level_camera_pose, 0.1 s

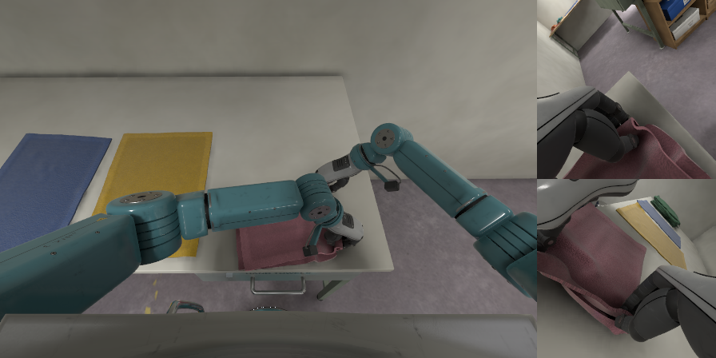R 160 600 345, 0 100 0, -100 0 2, 0, tips 14 41 122, 17 55 124, 4 54 124. L 165 607 205, -11 99 0, -99 -11 0, 0, tips 17 -43 122, 22 -58 124, 4 -58 124. Base. Head 0 57. Camera 1426, 0 84 54, 100 0 0
R540650336500600500400500502000t500500500i500500500m500500500 L541652301489599500401489500000t500500500i500500500m500500500 B500500500 E500500

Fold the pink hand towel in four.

Rt505526487i503481491m501492496 Lt502476488i498517493m500508497
